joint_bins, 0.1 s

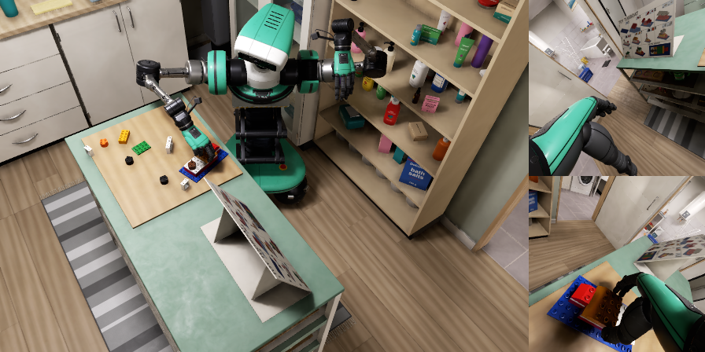R joints -23 110 62 103 119 -66 -19, 551 -243 67, -1 0 -100, 67 74 0, 64, tips 15 5 124, 24 84 125, 7 84 125, -10 43 56, -22 42 51. L joints 156 61 -70 105 100 -115 45, 421 276 277, 1 0 -100, -100 0 -1, 96, tips 15 12 123, 21 -106 124, 4 -106 125, -13 -107 122, -28 -104 102. Torso joints 76. Base. Camera 1761 -92 1412, -63 5 -78, 6 100 1

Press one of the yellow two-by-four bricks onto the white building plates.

131 129 129 124 131 123 127 208 128 128 128 128 129 128 128 129 128 128 128 127 128 128 128 128 128 128 128 128 128 128 255 128 128 128 128 128 128 128 128 128 128 128 128 128 128 128 128 128 128 128
